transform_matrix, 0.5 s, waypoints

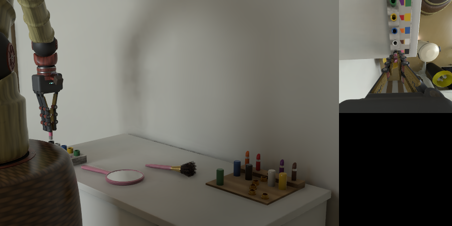R 482 569 99, 1 0 -100, -100 0 -1, 11. Base. Camera -308 -874 477, 67 71 -21, 73 -69 -1
matrix: 0.004 -1.000 0.006 0.482 -1.000 -0.004 -0.004 0.569 0.004 -0.006 -1.000 0.099; gripper: 0.011
base: 0.000 0.000 0.000

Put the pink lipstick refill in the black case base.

matrix: 0.004 -1.000 0.006 0.482 -1.000 -0.004 -0.005 0.568 0.005 -0.006 -1.000 0.085; gripper: 0.007
